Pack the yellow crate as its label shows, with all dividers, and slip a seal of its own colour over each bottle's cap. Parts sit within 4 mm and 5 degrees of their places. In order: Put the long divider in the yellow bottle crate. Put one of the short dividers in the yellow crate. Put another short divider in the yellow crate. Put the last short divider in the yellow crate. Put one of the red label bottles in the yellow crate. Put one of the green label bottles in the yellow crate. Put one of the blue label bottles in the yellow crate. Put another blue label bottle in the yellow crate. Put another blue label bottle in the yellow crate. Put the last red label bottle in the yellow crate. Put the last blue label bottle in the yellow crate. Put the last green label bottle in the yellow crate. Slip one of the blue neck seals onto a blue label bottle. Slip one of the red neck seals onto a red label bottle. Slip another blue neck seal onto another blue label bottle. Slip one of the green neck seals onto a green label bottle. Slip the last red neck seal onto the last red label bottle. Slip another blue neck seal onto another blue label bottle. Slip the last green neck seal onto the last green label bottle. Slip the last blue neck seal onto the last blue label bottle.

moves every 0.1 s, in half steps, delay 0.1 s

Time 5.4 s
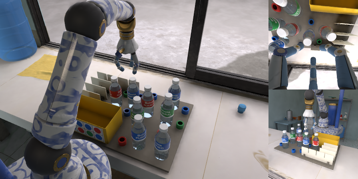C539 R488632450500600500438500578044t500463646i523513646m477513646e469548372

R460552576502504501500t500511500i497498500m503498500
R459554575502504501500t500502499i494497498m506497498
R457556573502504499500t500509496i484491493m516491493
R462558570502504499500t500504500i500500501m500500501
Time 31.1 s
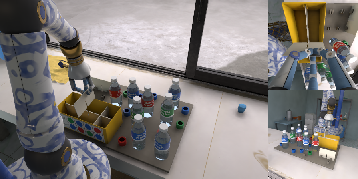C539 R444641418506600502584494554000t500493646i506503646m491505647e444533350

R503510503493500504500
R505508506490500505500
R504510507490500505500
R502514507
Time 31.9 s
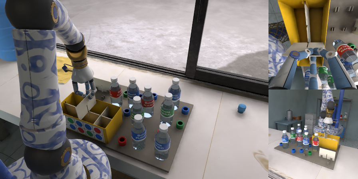C539 R445649420503600494584501554000t500493646i506503646m491505647e447536360

R500552500
R500552500
R500548500
R501540498
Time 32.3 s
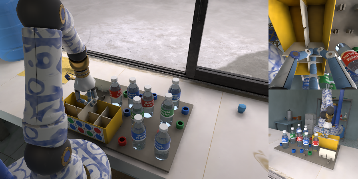C539 R445659420503600494584501554000t500493646i506503646m491505647e448539366

R501526498
R500512500
hold
R500500500
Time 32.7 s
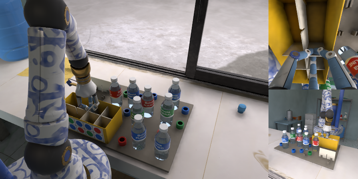C539 R445665420503600494584501554000t500493646i506503646m491505647e448541370

hold
Rt500508496i489495493m512492493
R500498500t500503499i496498498m504497498
R500496500t500499500i501500500m499500500
R500494500t500499500i501501500m499501500
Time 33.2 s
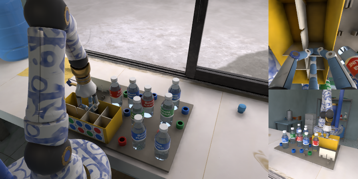C539 R445665420503600494584501554002t500492646i507503646m490506647e448541370

R500492500t500498499i501501499m499501499
R500488500t500498499i502501499m499501499
R500486500t500494500i505503500m496502499
R500480500t500488501i511507501m490505500
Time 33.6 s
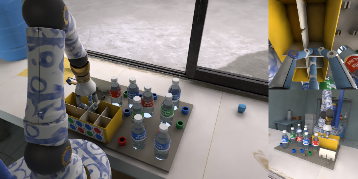C539 R445663420503600494584501554008t500489646i509505645m488507647e448540368

R500470500t500489501m492504500
R501456502500506500500m495503500
R502446509500514500500t500497500
R506454523500524500500
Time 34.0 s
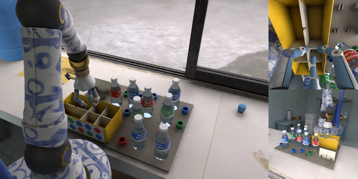C539 R445654421503600494587501550028t500478647i519511647m481511647e447538363

R508468536502534499500
R510480545502536499500
R511486547502536501500
R511490547500536500500
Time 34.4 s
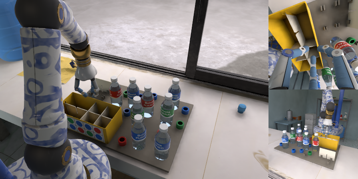C539 R447648430501600495597500526029t500478647i519511647m481511646e447539366

R511492545501536498500
R509496547502536499500
R510498545502536499500
R510498543502536499500
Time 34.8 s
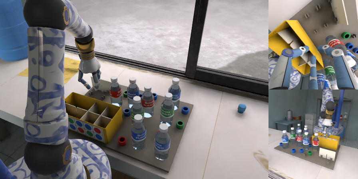C539 R449647439501600495600499502029t500478647i519511647m481511646e447542371

R508498542504536501500
R508500542504536501500e506518527
R511502541502536499500e506520529
R510504543502536499500
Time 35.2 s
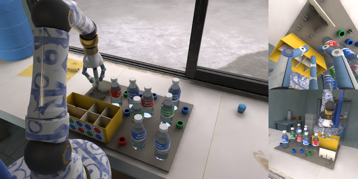C539 R451647449500600496596499471029t500478647i519511647m481511646e448547379

R510504545502534499500
R510506545502536499500
R510508543502536499500
R508508544502536499500
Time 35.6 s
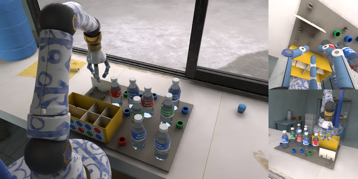C539 R453648458500600497586499449029t500478647i519511647m481511646e448551384

R510512545502536499500
R510518545502534501500
R510522543504534501500
R508526536504532499500
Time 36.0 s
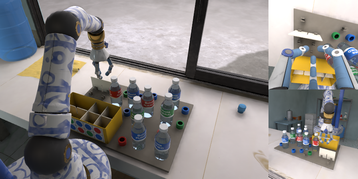C539 R455652469499600498567499426029t500478647i519511647m481511646e447561394

R506528523502528499500
R503520511502518499500
R501506504
R500500500500500500500
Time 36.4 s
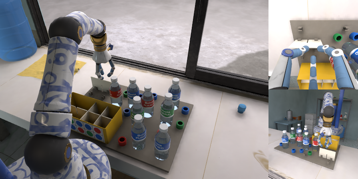C539 R456656472500600500556500417029t500478647i519511647m481511646e447565397

hold
hold
R498516499t500503500i497499500m502499500
R498534499t500505500i496498500m504498500
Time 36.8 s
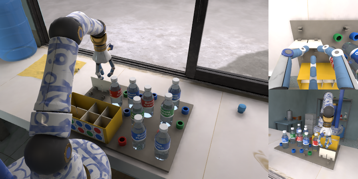C539 R456657472500600499556500417028t500478647i519511647m481511646e447565397

R500544500t500505500i496497500
R502540501t500505500i496497500m504498500
R500528500t500505500i495497500m504497500
R500512500t500505500m504497500
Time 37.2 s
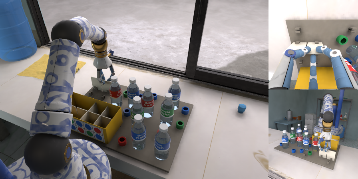C539 R456666472499600499556500417016t500485647i514508647m485509647e447569399

R500504500t500505500i495497500m504497500
Rt500505500i495497500m505498500
Rt500505500i495497500m505498500
Rt500505500i495497500m505498500
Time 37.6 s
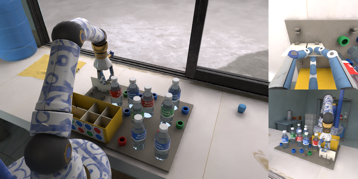C539 R456667473500600499556500417005t500491647i509505647m490506647e447569400

Rt500501499i498499499m502499499
Rt500505497i493497495m507495495
Rt500509494i488494491m513492491
Rt500512493i485492490m516490489
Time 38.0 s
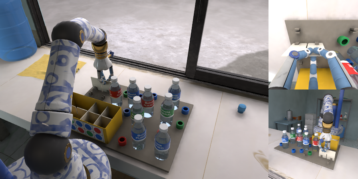C539 R456667473500600499556500417002t500492646i507503646m491506647e447569400

Ri486493491m515491490
R500496500
R500490500i487494492
R501476498
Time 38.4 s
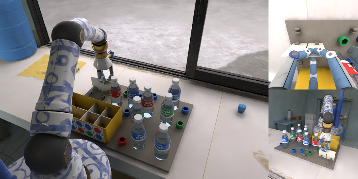C539 R456666473500600499556500417000t500493646i506503646m491505646e447569400

R501460498500498500500
R497450495500486500500
R495446490500474500500
R491448483500468500500
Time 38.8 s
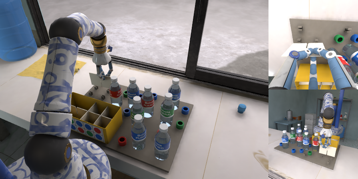C539 R455657472500600499562500421000t500493646i506503646m491505646e447565397

R487452475500466500500
R483458472500464500500
R483464468498466499500
R481468465498466499500
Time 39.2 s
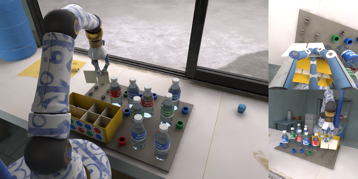C539 R452647465500600500582500443000t500493646i506503646m491505646e446556389

R479472465499464502500m514490490
R479474465499464502500
R482476463498466499500
R480478463498466499500
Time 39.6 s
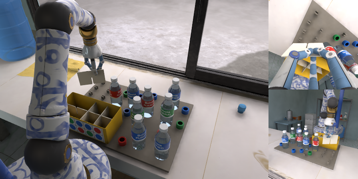C539 R448641459500600500593500464000t500493646i506503646m491505646e446550383

R477480464500464500500
R477482464500464500500
R478484462498464499500
R479484460498466501500
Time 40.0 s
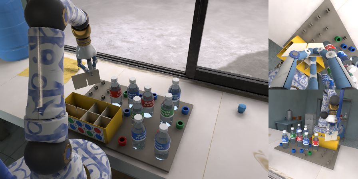C539 R443637449500600500600500494000t500493646i506503646m491505646e445543374

R479486460498466501500
R479488458500464500500
R477490458500464500500
R475490457498466499500i487495493m514490491
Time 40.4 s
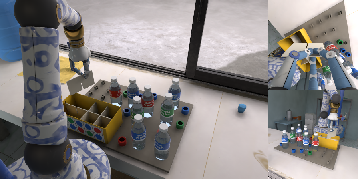C539 R438634440500600500598500520000t500493646i506503646m491505646e444539366

R473494456498466499500
R472500454499464502500
R476506455499466502500
R480514463498468499500
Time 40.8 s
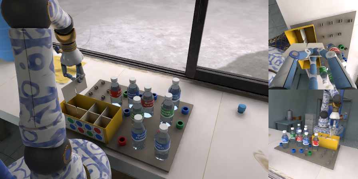C539 R432634431500600500589500545000t500493646i506503646m491505646e443535358

R485522475498474499500
R491516487499484502500
R499506496
R500500500500500500500
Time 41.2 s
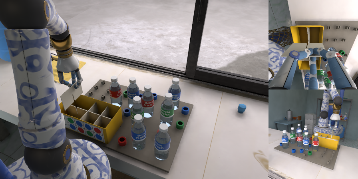C539 R430637427499600500583500557000t500493646i506503646m491505646e442535357

hold
R500500500
hold
R497508495506500493500
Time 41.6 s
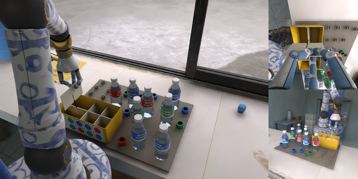C539 R430637427500600500583500556000t500493646i506503646m491505646e442535357

R492514491512502487500
R492516491509502490500t499510495i487496493m514489490
R495516494
R502514501498500501500
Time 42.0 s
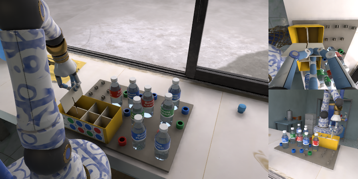C539 R429640426506600506583492555000t500493646i506503646m491505646e441534355

R503512503495500503500
R503510505493500504500
R504510507490500505500t500510494i486492491m515492491
R504514507493500504500
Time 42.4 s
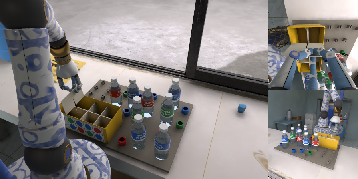C539 R430643427503600500583497555000t500493646i506503646m491505646e442536360

R503520505
R501528502i486493491
R500540500
R500550500
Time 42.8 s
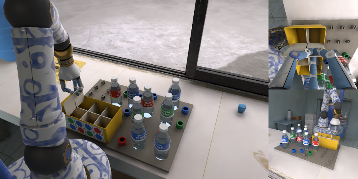C539 R430650427503600499583499555000t500493646i506503646m491505646e442538364

R500554500
R501552498500500500500m514491491
R501550498e509520532
R500540500e509516526
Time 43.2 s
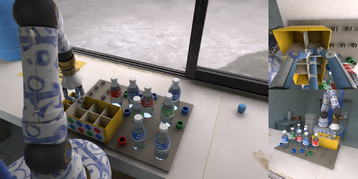C539 R430660427503600498583499555000t500493646i506503646m491505646e442541370

R500528500e503512518
Re500506508
R501502498
hold
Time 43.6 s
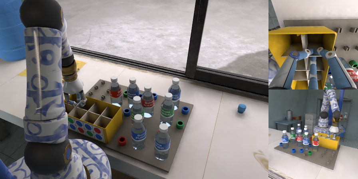C539 R430665427503600498583499555000t500493646i506503646m491505646e444543374

R500500500
Rt500508496i490495494m511493494
R500498500t500503499i496498498m504498498
R500494500t500499500i501500500m499500500
R500494500t500499500i501501500m499501500
R500492500t500498499i501501499m499501499
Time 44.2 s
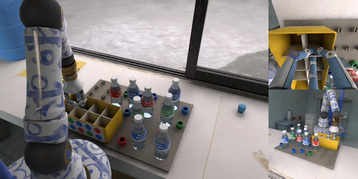C539 R430665427503600499583499555003t500491646i507503646m489506647e444543373

R500490500t500498499i502501499m499501499
R500486500t500494500i506504500m495502500
R500478500t500488501i511507501m490505500
R502466501500498500500t500484501i515509501m486508500
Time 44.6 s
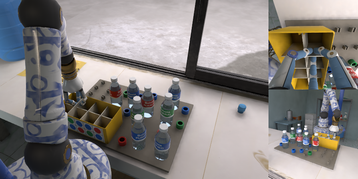C539 R430663427502600499583499555008t500489645i509504645m488507646e444542372

R511446503499490502500t500484501i515509501m487508501
R520430508499480502500t500489500m492505500
R537434515500472500500
R551448524498468499500
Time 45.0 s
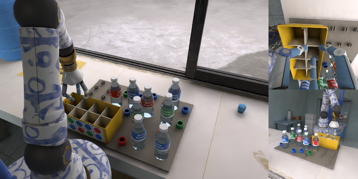C539 R433650429502600499577499564045t500470647i526514647m474515647e446538364

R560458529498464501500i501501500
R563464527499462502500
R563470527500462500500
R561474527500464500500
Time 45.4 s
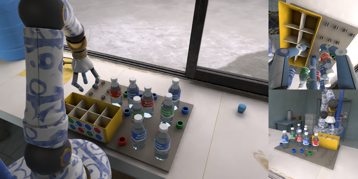C539 R446641434501600499557500582047t500469646i527516647m473516646e451539364

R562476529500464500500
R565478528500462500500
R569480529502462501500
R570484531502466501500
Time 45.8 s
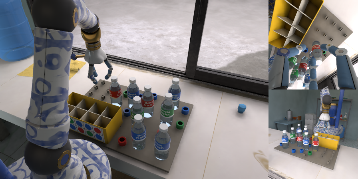C539 R458636440500600499535501594047t500468646i528516647m473516646e455540366

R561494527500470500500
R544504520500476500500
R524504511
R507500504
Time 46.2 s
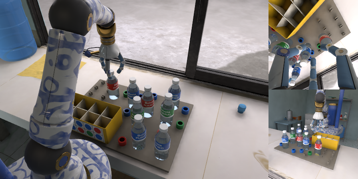C539 R471635446499600500512500599047t500468646i528516647m473516646e463544370

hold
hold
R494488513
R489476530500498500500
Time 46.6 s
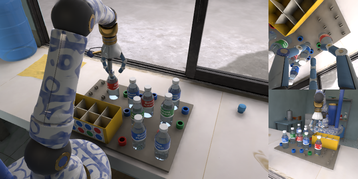C539 R472634447500600500512500599047t500468646i528516647m473516646e462545371

R483482551
R480498565500500500500
R483514556
R489520536
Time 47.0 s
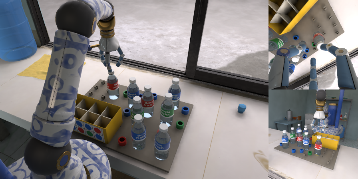C539 R468632456499600500511500599047t500468646i528516647m473516646e462549378

R493514517
hold
hold
R502498499
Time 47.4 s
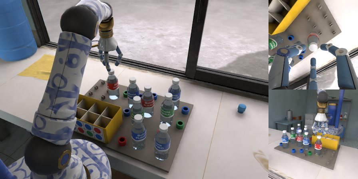C539 R466635461499600500511500599047t500468646i528516647m473516646e462553382

hold
hold
R500516500t500505500i495497500m504498500
R500534500
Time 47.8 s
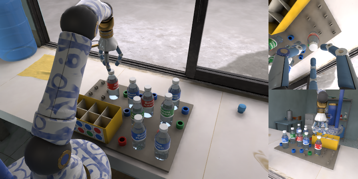C539 R467635461499600500511500599047t500469646i528516647m473516646e462553382

R502542501
R500540500t500505500i495497500m504498500
R500526500i495497500m504498500
R501512498t500504500i495497500
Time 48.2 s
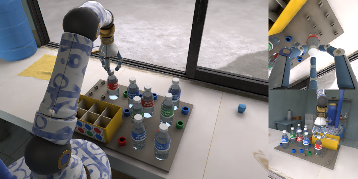C539 R467644461499600500511500599035t500475646i522512647m478513646e463555384

Rt500505500i495497499m504498500
Ri499500499m503498500
R500500500t500499500m503498500
Rt500503499i495497498m503498499
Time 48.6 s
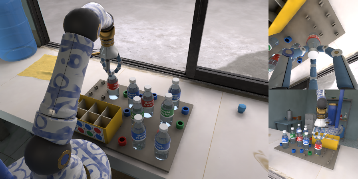C539 R467644461499600500511500599028t500479647i519511647m481512647e463555384

Rt500508497i488492495m509494496
R500496500t500513495i483490492m513492493
R500490500
R499472498500496500500t500512494m514493492
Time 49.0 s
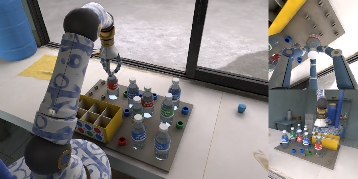C539 R467644461499600500511500599025t500479647i517510646m482510646e463555384

R494450492500492500500t500514494i483489491m516492492
R483428474500484500500t500515492i481488489m518491490
R470416455500478500500t500516492i480487488
R458418437500474500500m518490490
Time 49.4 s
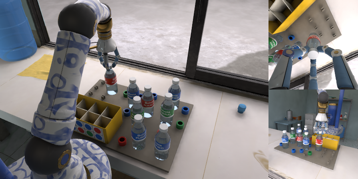C539 R463630456500600500500500600025t500480646i518511646m482511646e461548377

R452428429498472499500t500515493
R450436424498470499500
R444442421498470501500
R443450418498470501500
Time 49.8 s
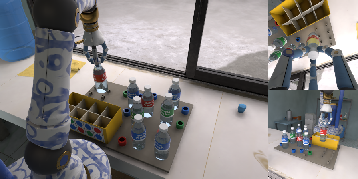C539 R454618443500600501481499598025t500480646i518511646m482511646e456540364

R442458416498470501500
R440466413498470499500
R440476413498472499500
R441492418498472501500
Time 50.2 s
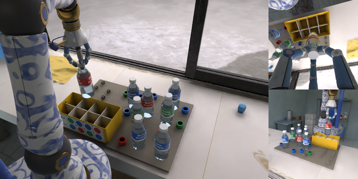C539 R441610424501600501460500592025t500480646i518511646m482511646e446532346

R449512426498476501500
R467528450499482502500
R483534474499488502500
R495522490498492501500
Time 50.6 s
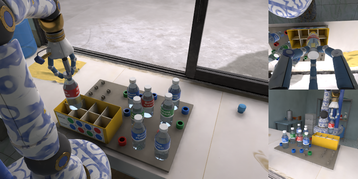C539 R432614411500600501446499584025t500480646i518511646m482511646e437530332

R499506498
R500498500500500500500
hold
R500500500
